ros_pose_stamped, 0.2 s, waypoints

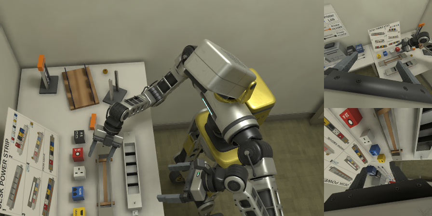R 511 -79 186, 55 35 -76, -80 47 -37, 65. L 367 216 473, 74 -45 -50, -63 -72 -30, 110. Base. Camera 584 533 1450, -26 -48 -83, -92 39 6
right_pose: {position: {x: 0.5107, y: -0.0788, z: 0.1855}, orientation: {x: -0.512, y: 0.785, z: -0.006, w: 0.348}}
right_gripper: {position: 0.0646}
left_pose: {position: {x: 0.3666, y: 0.2161, z: 0.4727}, orientation: {x: 0.780, y: -0.374, z: 0.499, w: 0.047}}
left_gripper: {position: 0.1100}
base: {forward: 0.0000, left: 0.0000, turn_left: 0.000}

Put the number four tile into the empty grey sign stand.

right_pose: {position: {x: 0.5111, y: -0.0853, z: 0.1840}, orientation: {x: -0.516, y: 0.785, z: -0.008, w: 0.343}}
left_pose: {position: {x: 0.3664, y: 0.2161, z: 0.4727}, orientation: {x: 0.780, y: -0.374, z: 0.499, w: 0.047}}
base: {forward: 0.0001, left: 0.0000, turn_left: 0.000}
